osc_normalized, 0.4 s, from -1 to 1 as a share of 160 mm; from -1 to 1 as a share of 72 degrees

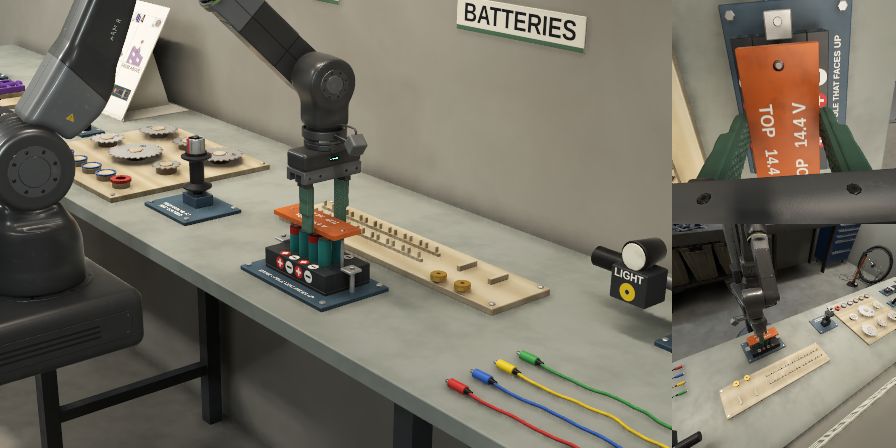R 480 -147 106, 0 0 -100, -100 -1 0, 53. Camera -532 -1463 693, 58 74 -34, 79 -62 1

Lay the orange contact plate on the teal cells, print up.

[0.001, -0.001, -0.064, 0.000, 0.000, 0.000, 0.31]
